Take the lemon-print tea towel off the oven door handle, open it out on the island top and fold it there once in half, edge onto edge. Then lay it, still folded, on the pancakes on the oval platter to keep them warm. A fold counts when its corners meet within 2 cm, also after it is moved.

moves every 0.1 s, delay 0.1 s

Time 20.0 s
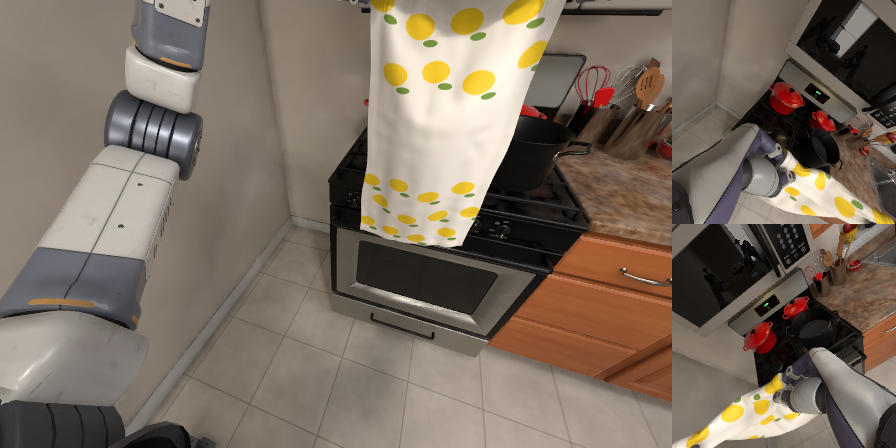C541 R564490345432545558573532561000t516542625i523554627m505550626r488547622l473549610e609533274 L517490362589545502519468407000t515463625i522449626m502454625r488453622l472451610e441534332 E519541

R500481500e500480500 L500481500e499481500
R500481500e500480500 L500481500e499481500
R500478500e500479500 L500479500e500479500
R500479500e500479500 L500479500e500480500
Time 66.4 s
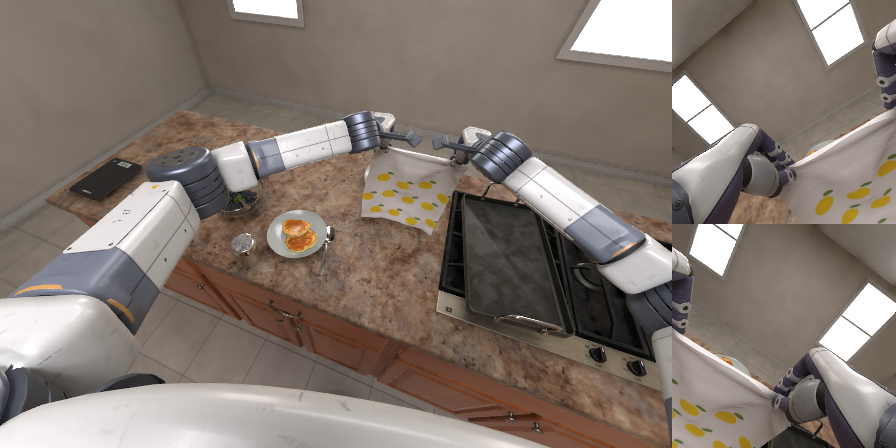C552 R579603385503591541530460587000t516535625i520550626m507550626r488547622l473549609e617582275 L535604400523591535470540413000t518462625i522447626m505449626r488453621l473451609e442570325 E509552

hold
hold
hold
hold
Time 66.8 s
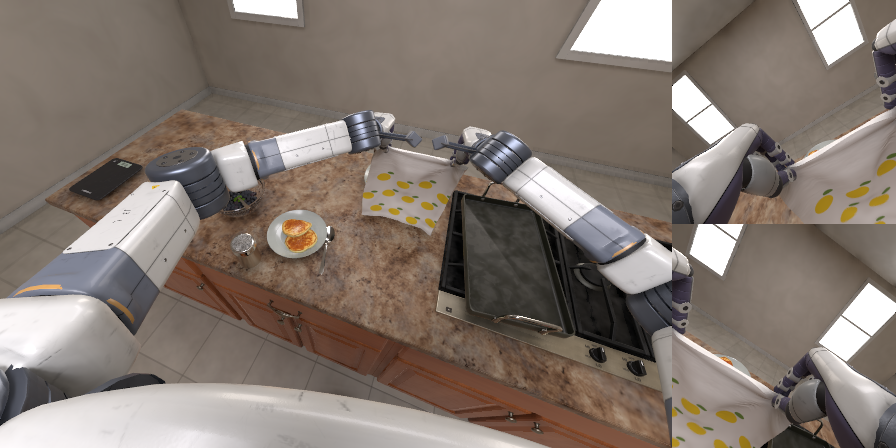C552 R579603385503591541530460587000t516535625i520550626m507550626r488547622l473549609e617582275 L535604400523591535470540413000t518462625i522447627m505449626r488453621l473451609e442570325 E509552

hold
hold
hold
hold
hold
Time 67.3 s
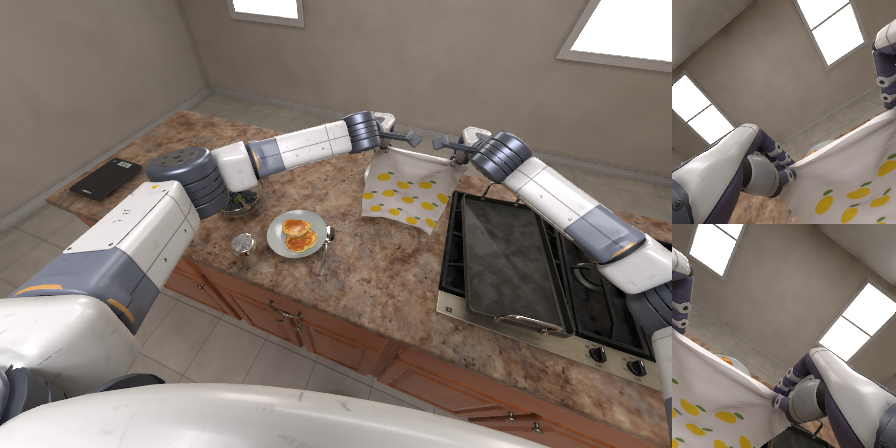C552 R579603385503591541530460587000t516535625i520550626m507550626r488547622l473549609e617582275 L535604400523591535470540413000t518462625i522447626m505449626r488453621l473451609e442570325 E509552

R499501498 L499501498
R496504489 L496504490
R492508478499501500500 L492507479499501501500e483502498
R488509469498500500500 L489509470498501501500
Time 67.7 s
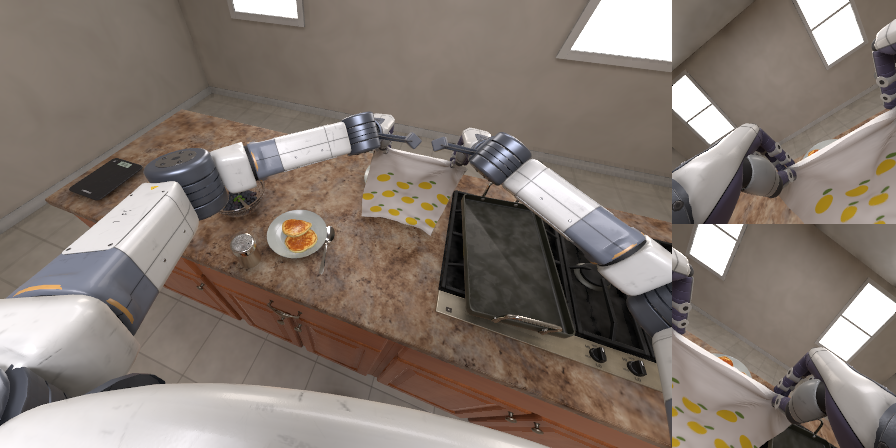C552 R579604384503591541530460587000t516535625i520550626m507550626r488547622l473549609e618582274 L535604399523591535470540414000t518462625i522447627m505449626r488453621l473451609e440571324 E509552

R487509464497500501500e507508485 L487508465497500501500
R487508462496500501500 L487508462496500501500
R487506463496500501500 L487506463496500502500
R487505464496500501500 L487505464496500502500e482500496
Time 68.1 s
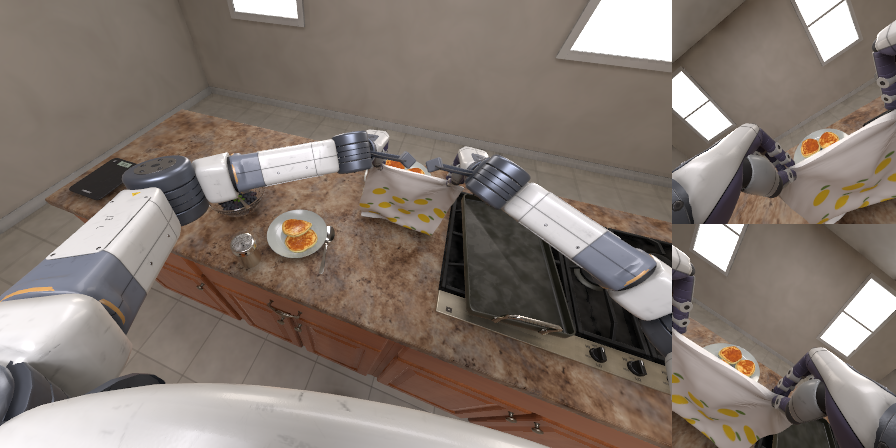C552 R573608368502593537531464588000t516535625i520550626m507550626r488547622l473549609e621585268 L530608384522593531469537412000t518462625i522447626m505450626r488453621l473451609e431573323 E509552

R488505464496500502500 L487504464495500502500
R488504466495500502500 L488504465495500502500
R489502469495500501500 L490503469495500502500
R491502475496500501500 L491503475496500501500
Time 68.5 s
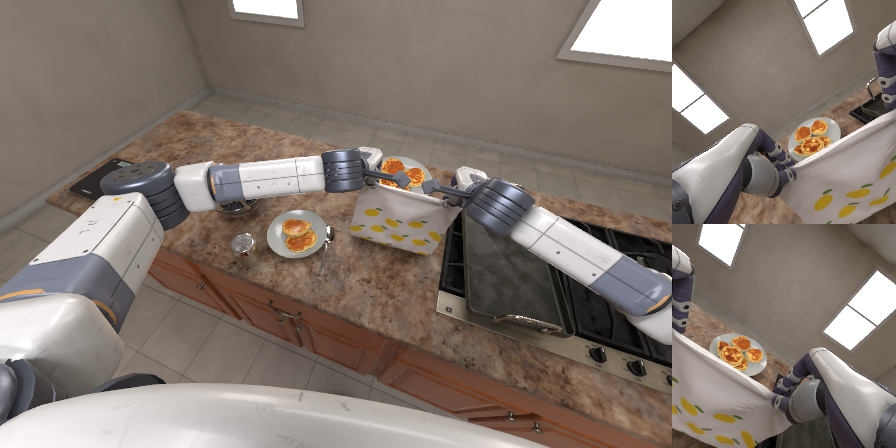C552 R568610353500595532532470590000t516535625i520550626m507550626r488547622l473549609e624586263 L524610368519595525468531410000t518462625i522447626m505450626r488453621l473451609e424574321 E509552

R494502482497500501500 L493502482497500501500
R497502491 L497501491
R499501497
L500500500
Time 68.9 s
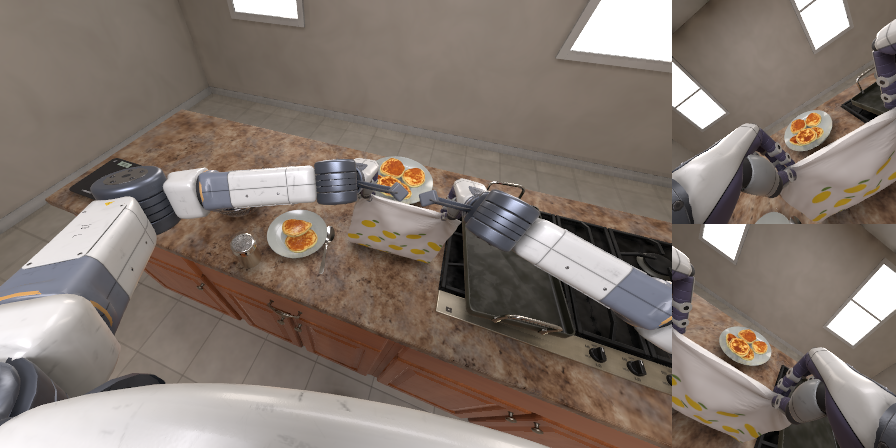C552 R565611345499596528532474591000t516535625i520550626m507550626r488547622l473549609e625586261 L521611360518596522468526409000t518462625i522447626m505450626r488453621l473451609e421575320 E509552

hold
hold
hold
hold
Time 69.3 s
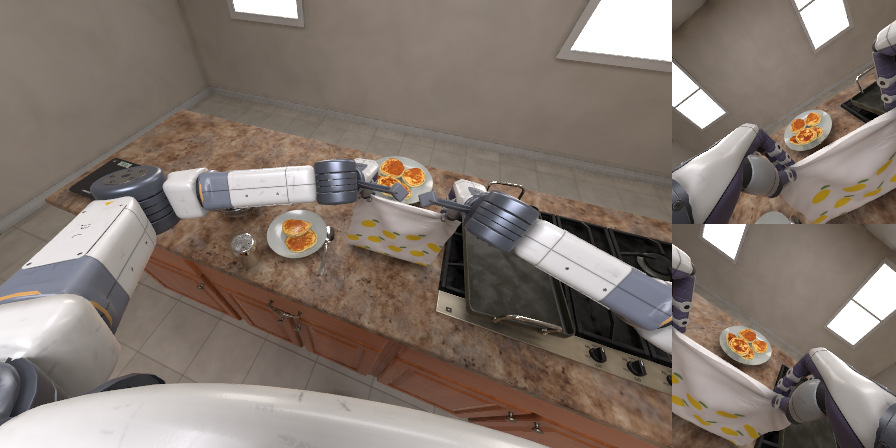C552 R565611345499596528532474591000t516535625i520550626m507550626r488547622l473549609e625586261 L521611360518596521468526409000t518462625i522447626m505450626r488453621l473451609e421575319 E509552

hold
hold
R498507495498501500500 L498508495499501500500e498500499
R496516488497501501500 L496517488497501501500
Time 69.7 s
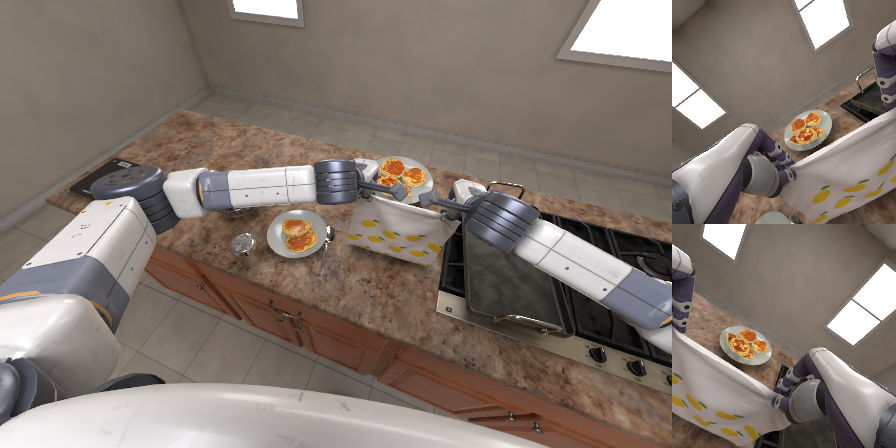C552 R565611345499596528532474591000t516535625i520550626m507550626r488547622l473549609e625586261 L521611360518596521468526409000t518462625i522447626m505450626r488453621l473451609e421575319 E509552

R493526481496502501500e500504495 L493526481496500501500
R491532477495503500500e505489502 L492531477496500501500
R491535475495503500500e507474511 L491535475495500502500
R491534476495503501500e506467517 L491535475495500502500
